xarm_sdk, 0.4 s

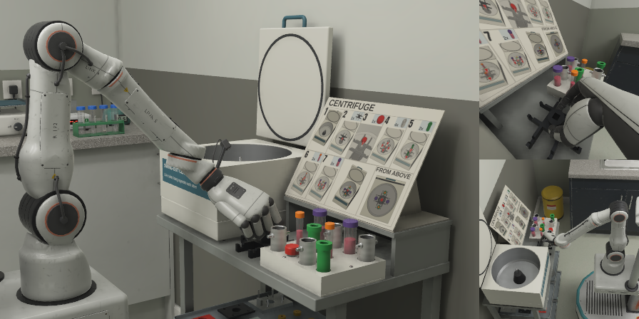R 577 -84 43, 52 13 -85, 23 -97 -1, 21, tips 22 37 177, 22 96 178, 9 64 89, -14 60 80, -31 59 72. Base. Camera -341 -1316 531, 55 81 -19, 83 -56 0
arm.set_servo_cartesian([577.4, -83.7, 42.5, -179.6, -32.2, 13.0])
arm.set_gripper_position(133)
arm.move_thumb(21.5, 36.9, 176.7)
arm.move_index(22.5, 95.5, 178.1)
arm.move_middle(9.1, 63.6, 89.3)
arm.move_ring(-14.3, 60.0, 79.8)
arm.move_little(-31.0, 59.4, 72.2)
base.move(0.0, 0.0, 0.0)

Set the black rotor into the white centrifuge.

arm.set_servo_cartesian([579.3, -73.7, 75.0, -179.8, -32.1, 13.1])
arm.set_gripper_position(39)
arm.move_thumb(23.6, 63.0, 169.6)
arm.move_index(25.4, 70.9, 171.1)
arm.move_middle(9.1, 63.7, 89.4)
arm.move_ring(-14.6, 60.4, 79.6)
arm.move_little(-30.4, 59.4, 72.0)
base.move(-0.1, 0.0, 0.0)
